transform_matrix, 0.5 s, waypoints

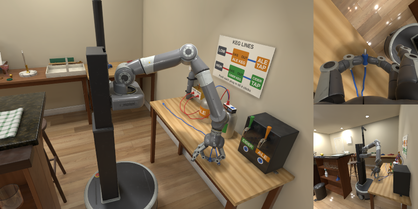R 482 -396 796, -15 -18 -97, -79 61 1, 8, tips 0 -18 156, 30 93 177, 0 13 159, -30 96 176. Base. Camera -102 -1112 1610, 28 84 -47, 95 -30 4
matrix: -0.592 -0.793 -0.146 0.482 -0.773 0.610 -0.175 -0.396 0.228 0.009 -0.974 0.796; gripper: 0.008; thumb: 0.000 -0.018 0.156; index: 0.030 0.093 0.177; middle: 0.000 0.013 0.159; ring: -0.030 0.096 0.176
base: 0.000 0.000 0.000

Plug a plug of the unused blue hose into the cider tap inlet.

matrix: -0.299 -0.953 -0.049 0.482 -0.910 0.300 -0.285 -0.393 0.286 -0.041 -0.957 0.797; gripper: 0.000; thumb: 0.000 0.001 0.145; index: 0.030 0.094 0.177; middle: 0.000 -0.017 0.137; ring: -0.030 0.093 0.176
